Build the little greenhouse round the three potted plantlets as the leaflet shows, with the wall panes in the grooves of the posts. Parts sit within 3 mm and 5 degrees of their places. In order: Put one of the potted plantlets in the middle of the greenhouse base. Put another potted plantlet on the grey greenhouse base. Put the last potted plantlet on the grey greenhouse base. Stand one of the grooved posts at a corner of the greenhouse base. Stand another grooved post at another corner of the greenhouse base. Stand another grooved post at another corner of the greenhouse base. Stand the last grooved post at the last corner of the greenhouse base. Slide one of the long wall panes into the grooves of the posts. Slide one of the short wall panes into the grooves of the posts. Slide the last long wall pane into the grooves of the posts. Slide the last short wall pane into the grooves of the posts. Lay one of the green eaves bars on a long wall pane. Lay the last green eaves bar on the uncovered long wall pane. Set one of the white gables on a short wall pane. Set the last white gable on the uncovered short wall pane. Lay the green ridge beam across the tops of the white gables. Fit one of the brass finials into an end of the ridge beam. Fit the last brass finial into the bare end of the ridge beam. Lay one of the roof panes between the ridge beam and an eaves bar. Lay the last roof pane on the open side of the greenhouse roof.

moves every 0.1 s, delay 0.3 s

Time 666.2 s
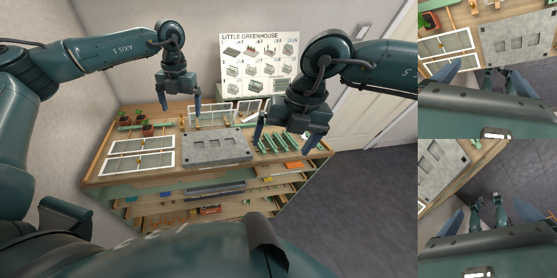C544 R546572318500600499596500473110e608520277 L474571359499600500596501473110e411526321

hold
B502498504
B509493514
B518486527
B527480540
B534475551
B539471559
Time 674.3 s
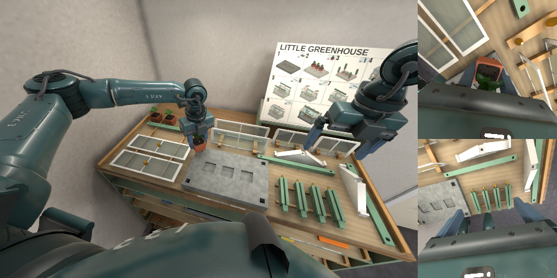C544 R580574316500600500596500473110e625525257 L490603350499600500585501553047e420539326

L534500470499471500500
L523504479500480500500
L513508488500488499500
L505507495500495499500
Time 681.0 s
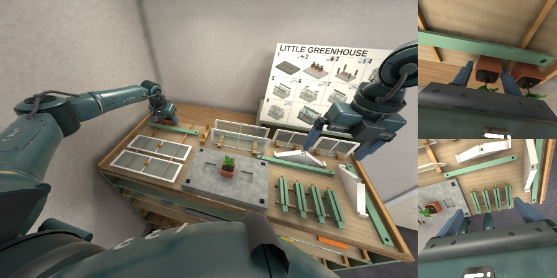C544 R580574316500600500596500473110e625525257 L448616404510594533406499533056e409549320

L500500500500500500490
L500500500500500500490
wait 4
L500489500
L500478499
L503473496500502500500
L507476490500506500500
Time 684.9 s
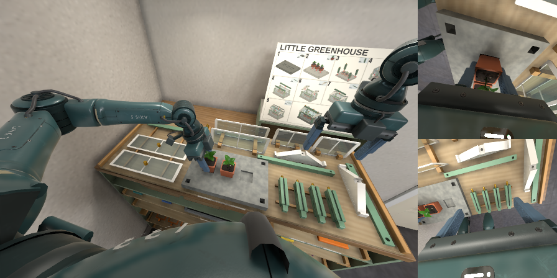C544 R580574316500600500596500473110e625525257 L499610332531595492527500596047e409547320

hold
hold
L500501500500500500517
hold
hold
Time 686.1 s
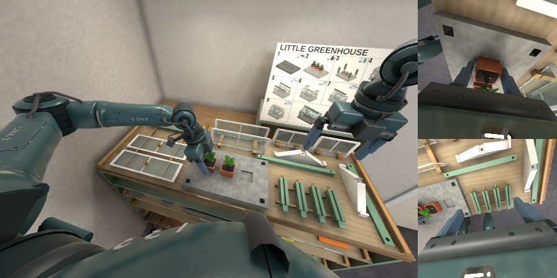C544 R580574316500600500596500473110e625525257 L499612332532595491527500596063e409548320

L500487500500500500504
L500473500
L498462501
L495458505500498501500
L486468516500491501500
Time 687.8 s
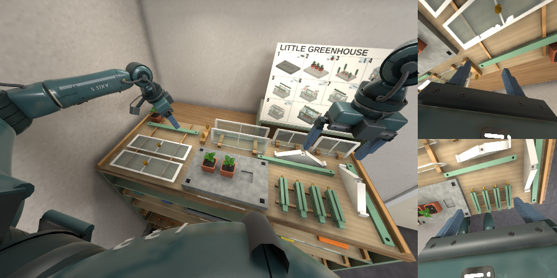C544 R580574316500600500596500473110e625525257 L460593376527594518445500584068e394540310

L460502546500474500500e515497512
L463501542500476500500
L467503536501479501500
L478508524501486501500
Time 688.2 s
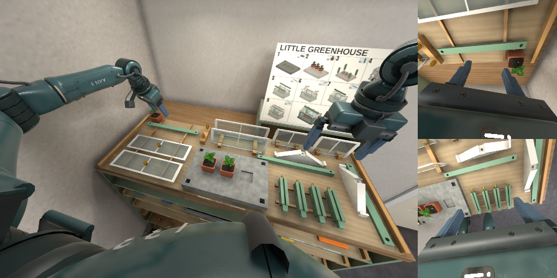C544 R580574316500600500596500473110e625525257 L441595395518594528417500555068e396541312

L489513513501492501500
L497510506
L499504502
hold
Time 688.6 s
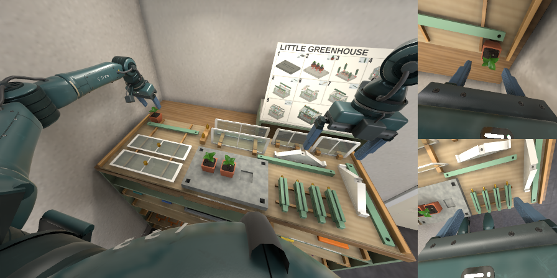C544 R580574316500600500596500473110e625525257 L428596408510594532405500531068e404541318

hold
L501511500
L501522500500500499500
L500529500
L500529500
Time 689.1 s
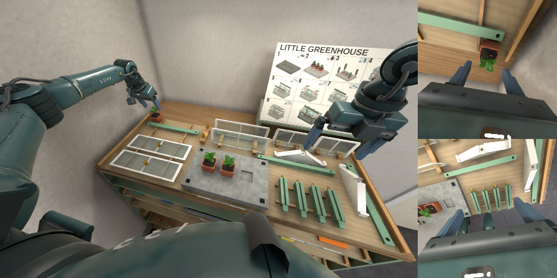C544 R580574316500600500596500473110e625525257 L428598409509594533405499530068e405542318

L501526499
L500520500
L499511500
L500504500
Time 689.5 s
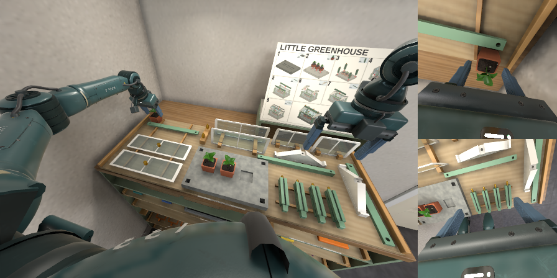C544 R580574316500600500596500473110e625525257 L428609409510594533405499530068e406546319

hold
hold
L500500500500500500460
L500500500500500500460
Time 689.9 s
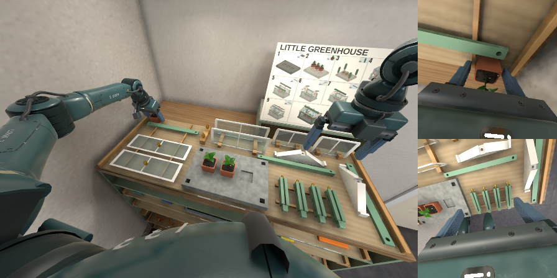C544 R580574316500600500596500473110e625525257 L428615409510594533405499530068e407549319

L500499500500500500460
L500499500500500500460
L500500500500500500490
L500500500500500500490
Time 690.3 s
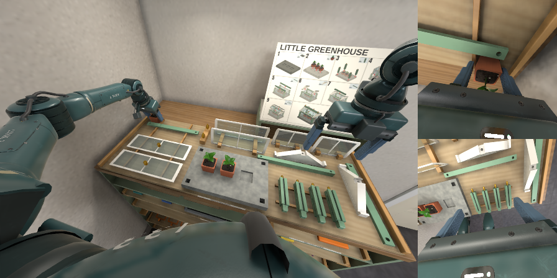C544 R580574316500600500596500473110e625525257 L428615409510594533405499530054e407549319

L500500500500500500490
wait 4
L500488500
L501476499
L505471495500502500500
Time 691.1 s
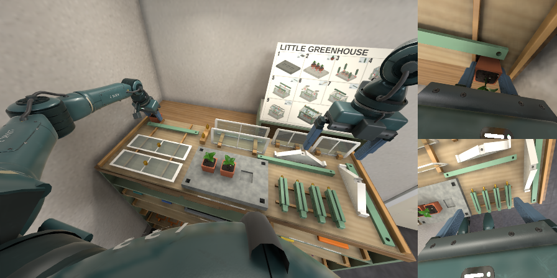C544 R580574316500600500596500473110e625525257 L428615409510594533405499530047e407549319

L512474490500506500500
L524481481500511500500
L535488471500515500500
L542490465500518500500
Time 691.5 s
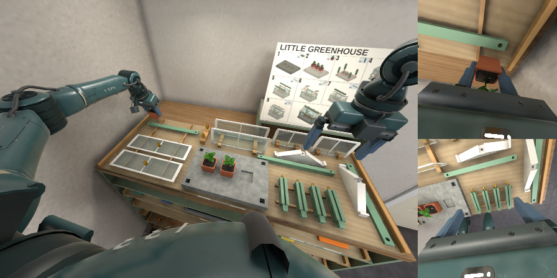C544 R580574316500600500596500473110e625525257 L430606407511594533405499532047e405545318

L546490462499519500500e491494493
L547490461499520500500e496492498
L547490460499521500500
L547490460499521500500
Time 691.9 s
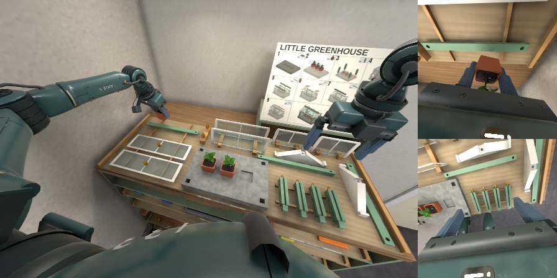C544 R580574316500600500596500473110e625525257 L445600395517594530415499553047e399543314

L548489460500520500500
L548490460500520500500
L547490461499520500500
L547490461499521499500
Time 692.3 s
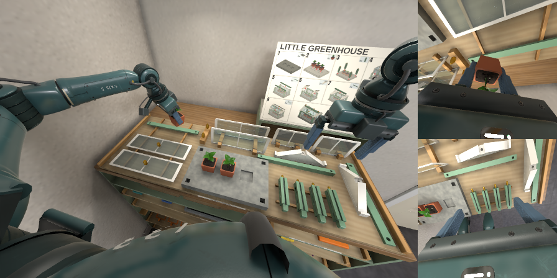C544 R580573316500600500596500473110e625525257 L466595378525594523435499576047e398540314

L546489460500521499500
L546489460500520500500e522494513
L546489460500520500500e528494515
L546490460499520500500e531495515
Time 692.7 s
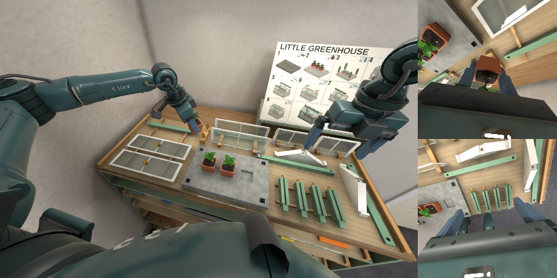C544 R580573316500600500596500473110e625525257 L486591361531594514461499592047e403539317

L545491460499520500500e533494514
L545490460500520500500
L545492460500520499500
L544501462500519499500
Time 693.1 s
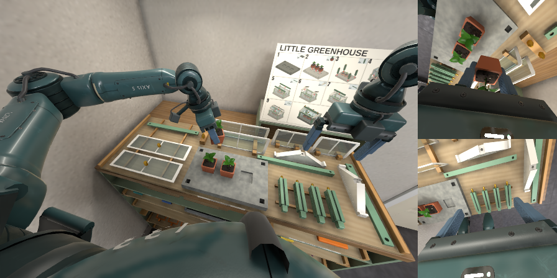C544 R580574316500600500596500473110e625525257 L507587344533594504490500600047e414538323

L539516466499517500500
L526535477499512500500
L513547489500506499500
L504544496
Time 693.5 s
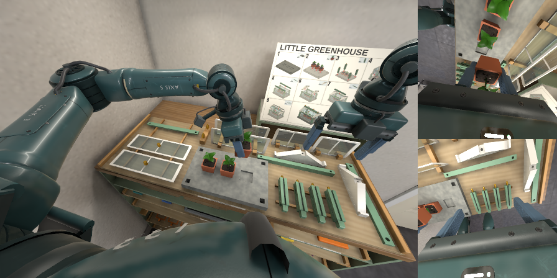C544 R580574316500600500596500473110e625525257 L526586328533594494520499598047e431536329

L500532500
L500517501
hold
hold
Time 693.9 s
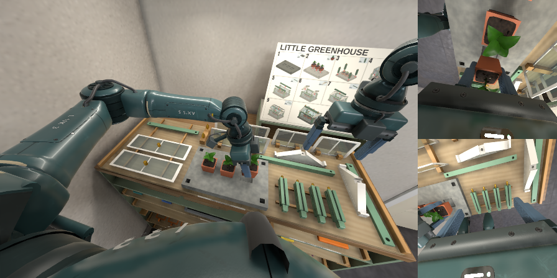C544 R580574316500600500596500473110e625525256 L531604323532594491528500596047e439545330

hold
L499504500500500501500
L498508500
L499508500500500501500
L500506500
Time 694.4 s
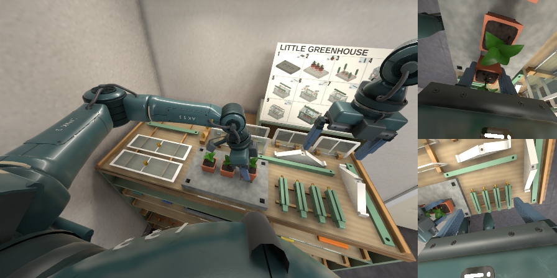C544 R580574316500600500596500473110e625525257 L531607323532594491528500596047e439548329

L500505500
L500505500
L500504501
L500503500
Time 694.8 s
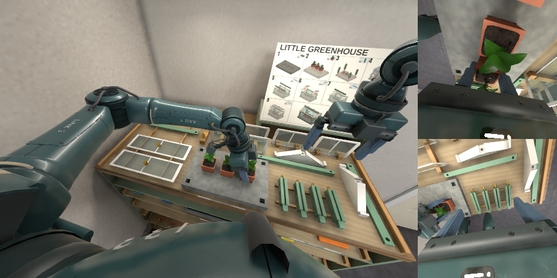C544 R580574316500600500596500473110e625525257 L531610323531595491528500596047e440549329

hold
hold
L500500500
hold
